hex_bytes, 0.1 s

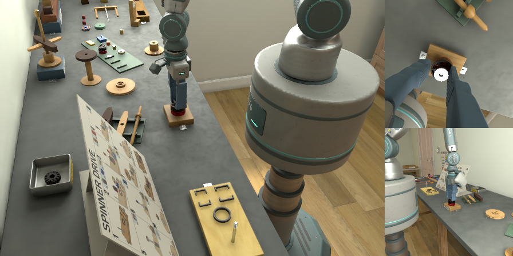R -40 637 920, 1 100 0, -34 0 94, 38. Base. Camera 704, 1 64 77, 100 -2 0

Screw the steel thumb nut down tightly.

80A80D7F87FE7FF70694E800800800
